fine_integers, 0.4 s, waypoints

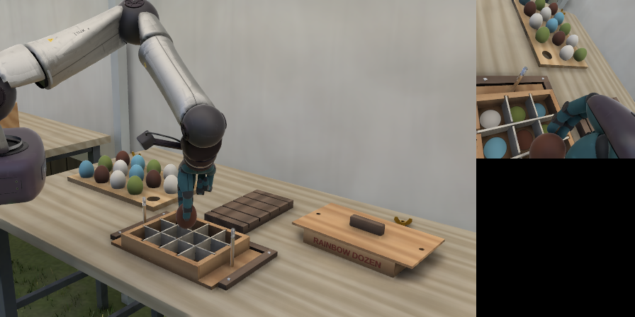R 426 -71 105, -5 2 -100, 25 97 0, 38, tips 15 20 124, 24 72 125, 7 73 125, -10 43 56, -22 42 51. Base. Camera 153 -1003 515, 37 88 -29, 93 -37 3
42553,-7121,10471,-3815,-30622,-140,3769,1543,2005,12422,2369,7232,12518,653,7315,12505,-994,4272,5596,-2187,4186,5066,0,0,0

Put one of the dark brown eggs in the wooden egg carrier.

42663,-14936,8941,-3787,-30476,-89,2329,1619,3021,12249,2327,6713,12431,640,6746,12314,-1006,4282,5590,-2136,4144,5092,-97,26,-1
